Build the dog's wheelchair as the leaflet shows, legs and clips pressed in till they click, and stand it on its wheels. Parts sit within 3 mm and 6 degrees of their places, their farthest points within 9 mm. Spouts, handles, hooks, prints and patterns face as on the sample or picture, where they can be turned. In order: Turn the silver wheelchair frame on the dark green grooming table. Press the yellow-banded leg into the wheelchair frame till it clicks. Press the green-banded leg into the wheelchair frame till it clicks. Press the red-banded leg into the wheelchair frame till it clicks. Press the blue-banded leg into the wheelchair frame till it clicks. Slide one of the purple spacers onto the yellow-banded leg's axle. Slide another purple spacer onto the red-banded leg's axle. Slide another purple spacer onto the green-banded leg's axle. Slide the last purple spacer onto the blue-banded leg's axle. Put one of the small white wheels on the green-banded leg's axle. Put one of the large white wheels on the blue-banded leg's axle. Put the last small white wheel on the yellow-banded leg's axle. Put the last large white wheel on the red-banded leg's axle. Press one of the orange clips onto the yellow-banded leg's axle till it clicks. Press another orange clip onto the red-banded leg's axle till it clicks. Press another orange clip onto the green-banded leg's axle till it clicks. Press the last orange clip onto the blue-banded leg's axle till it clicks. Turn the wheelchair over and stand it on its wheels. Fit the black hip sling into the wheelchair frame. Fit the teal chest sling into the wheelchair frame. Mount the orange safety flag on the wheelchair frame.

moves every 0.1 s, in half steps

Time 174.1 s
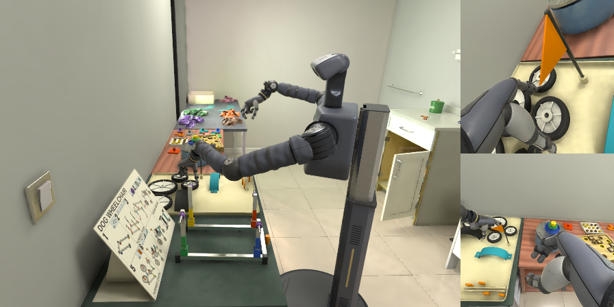C520 R526600671486587452404500529027t515525625i524568625m506567625r490540566l478539560e634577687 L447667606500600500576500435096t515512623i524395624m507394626r490460566l479461560e503617519

L500520500
L501528498
L501532498
L500530500
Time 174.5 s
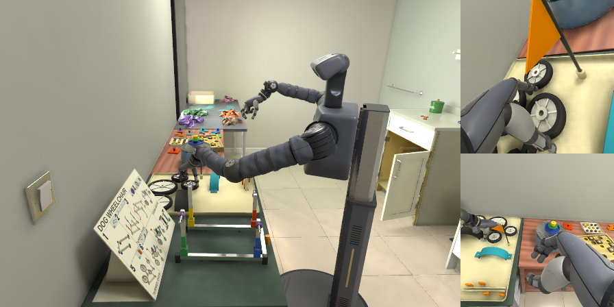C520 R526600671486587452404500529027t515525625i524568625m506567625r490540566l478539560e634577687 L447673606500600500576500435096t515512623i524395624m507394626r490460566l479461560e505619520

L500524500
L500518500
L500514500t500492501i500507501m500504500
L500508500t500491501i500508501m500505500
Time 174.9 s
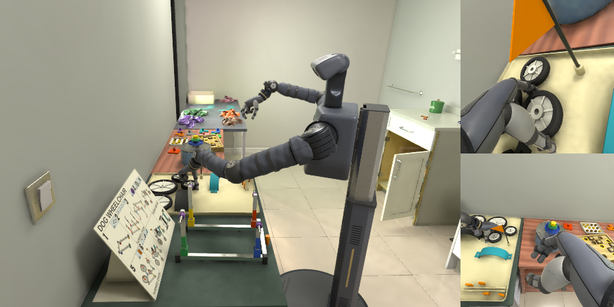C520 R526600671486587452404500529027t515525625i524568625m506567625r490540566l478539560e634577687 L447677606500600500576500435096t515508624i523398625m507396625r490460566l479461560e506620521

Lt500494501i500507501
Lt500500501i500499501m500505500
hold
Lm500505500
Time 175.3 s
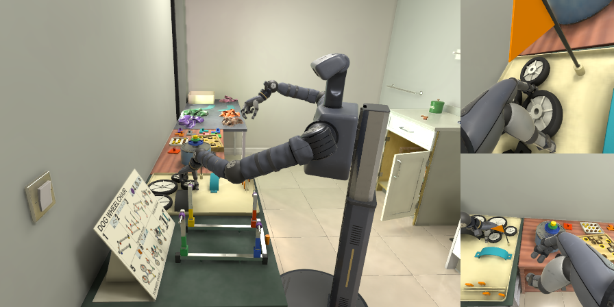C520 R526600671486587452404500529027t515525625i524568625m506567625r490540566l478539560e634577687 L447677606499600500576501435096t514510624i524396625m507400625r490460566l479461560e506621521

Li500501500m499500500
Lt501489503i500502501m500502501r500500499l500500499
Lt501482504i500505502m500505501r500500497l501500498
L501496498t501477504i499508502m500508500l501500497
L500488500t500480503i499510503m500509500r500500497
